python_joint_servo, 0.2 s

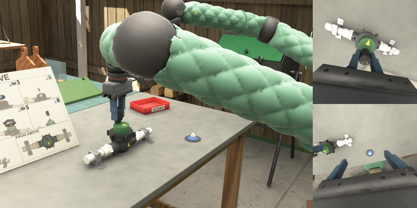R joints 109 21 -88 92 -72 98 -108, 755 57 268, 0 0 -100, 0 -100 0, 110. L joints -55 133 54 100 111 -78 -127, 794 300 129, 0 0 -100, -15 99 0, 30. Torso joints 528. Camera 37 1082 511, 58 -76 -30, -79 -61 3
right.servo_j([1.910, 0.371, -1.536, 1.604, -1.256, 1.712, -1.880])
right.gripper.move(0.110)
left.servo_j([-0.958, 2.329, 0.948, 1.753, 1.946, -1.354, -2.215])
left.gripper.move(0.030)
torso.move(0.528)

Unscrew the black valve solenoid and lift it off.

left.servo_j([-0.919, 2.348, 0.892, 1.754, 1.976, -1.322, -1.795])
left.gripper.move(0.016)
